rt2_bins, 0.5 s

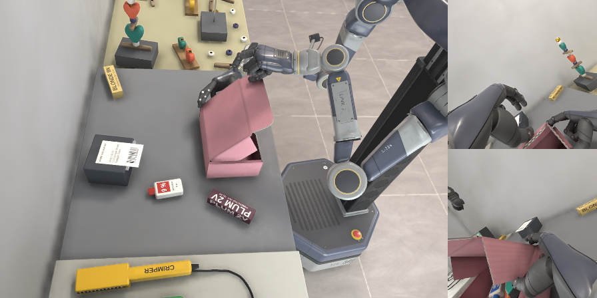R 539 -98 88, 13 96 -25, 98 -9 16, 86, tips 14 19 124, 22 118 118, 4 122 123, -10 40 66, -22 39 59. L 499 -76 237, 54 -21 -81, -76 30 -58, 40, tips 15 -20 124, 24 -76 125, 6 -76 125, -10 -41 66, -21 -39 60. Base. Camera 788 624 888, -21 -56 -80, -97 22 10

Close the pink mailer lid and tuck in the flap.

0 128 128 128 128 128 128 35 128 128 128 128 127 129 128 128 128 128 128 128 128 128 128 118 131 107 120 109 137 135 128 130 128 128 128 128 128 128 128 128 128 128 128 128 128 128 128 128
